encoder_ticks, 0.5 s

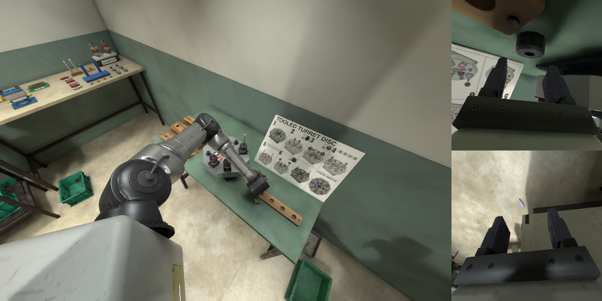R joints 108 89 -90 132 102 -103 6, 322 -411 401, 0 0 -100, 62 -79 0, 61. L joints 49 59 -91 108 23 -89 -49, 429 412 50, 27 59 -76, -91 42 0, 57. Torso joints 433. Base. Head 75 52. Camera 179 73 770, 16 60 -78, 97 -25 0
3276,3065,1019,3550,3209,879,2116,61,2605,2715,1017,3279,2312,1034,1488,57,433,0,0,2048,2905,2634

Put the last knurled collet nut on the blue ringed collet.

3276,3065,1019,3550,3209,879,2116,61,2582,2692,1011,3233,2293,1063,1500,57,433,0,0,2048,2905,2634
